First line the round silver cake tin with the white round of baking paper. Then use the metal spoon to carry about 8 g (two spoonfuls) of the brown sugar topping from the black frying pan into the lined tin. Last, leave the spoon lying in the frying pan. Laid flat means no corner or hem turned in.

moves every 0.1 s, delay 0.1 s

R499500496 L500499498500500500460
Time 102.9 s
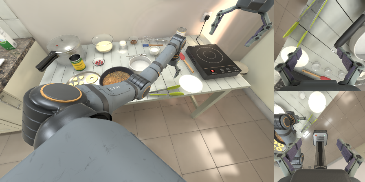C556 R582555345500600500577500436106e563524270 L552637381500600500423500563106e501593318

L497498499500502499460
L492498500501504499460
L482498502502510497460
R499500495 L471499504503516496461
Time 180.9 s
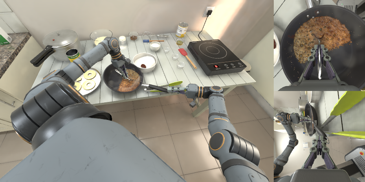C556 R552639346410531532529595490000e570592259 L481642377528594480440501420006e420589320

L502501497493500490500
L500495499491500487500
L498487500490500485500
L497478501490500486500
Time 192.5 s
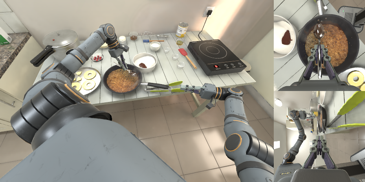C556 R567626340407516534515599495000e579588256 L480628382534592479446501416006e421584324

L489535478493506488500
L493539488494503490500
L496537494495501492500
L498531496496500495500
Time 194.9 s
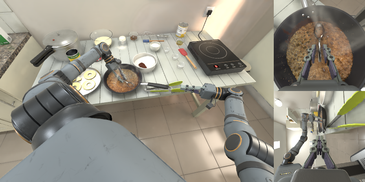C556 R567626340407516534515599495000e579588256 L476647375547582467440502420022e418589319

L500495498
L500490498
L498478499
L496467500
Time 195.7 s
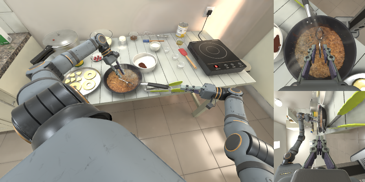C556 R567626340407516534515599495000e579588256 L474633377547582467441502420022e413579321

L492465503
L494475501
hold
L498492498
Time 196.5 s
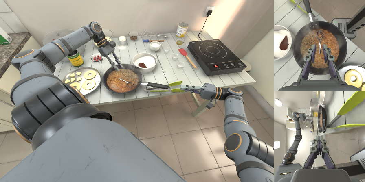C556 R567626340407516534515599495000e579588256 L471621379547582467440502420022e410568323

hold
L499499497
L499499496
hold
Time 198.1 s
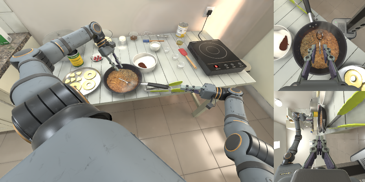C556 R567626340407516534515599495000e579588256 L471622378547582467440502420022e410567323

hold
hold
hold
hold
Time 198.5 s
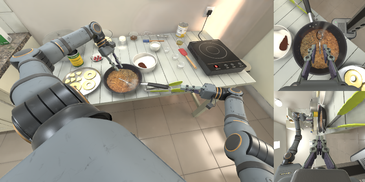C556 R567626340407516534515599495000e579588256 L471622378547582467440502420022e410567323

done
